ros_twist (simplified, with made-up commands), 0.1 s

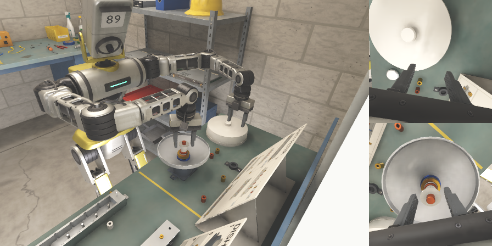R 404 66 142, 0 0 -100, -65 -76 0, 54. L 463 366 132, 0 0 -100, 100 1 0, 60. Base. Camera 824 -459 668, -53 65 -54, 76 65 4

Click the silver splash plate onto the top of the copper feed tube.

right_twist: {linear: {x: 0.001, y: -0.097, z: 0.132}, angular: {x: 0.00, y: 0.00, z: 0.00}}
right_gripper: {position: 0.054}
left_twist: {linear: {x: -0.122, y: -0.110, z: -0.072}, angular: {x: 0.00, y: 0.00, z: 0.00}}
left_gripper: {position: 0.060}
cmd_vel: {linear: {x: 0.000, y: 0.000}, angular: {z: 0.00}}
